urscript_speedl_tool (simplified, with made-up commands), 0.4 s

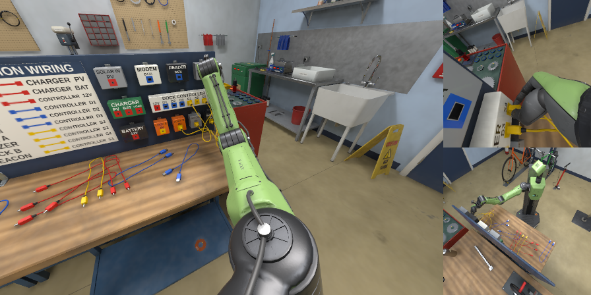R -46 236 754, -47 65 60, 88 38 28, 0, tips 13 37 123, 17 59 126, 7 45 63, -10 43 56. Base. Head -60 36. Camera 454, 0 58 81, 100 0 0

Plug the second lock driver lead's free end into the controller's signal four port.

speedl(in_tool([-0.005, 0.003, -0.011, -0.06, -0.01, -0.15]), a=5)
rq_move(241)
set_thumb([-0.007, -0.062, 0.020])
set_index([-0.010, 0.069, 0.024])
set_middle([0.000, 0.000, 0.000])
set_ring([0.000, 0.000, 0.000])
set_base([0.000, 0.000, 0.002])
set_head([0.00, 0.00])
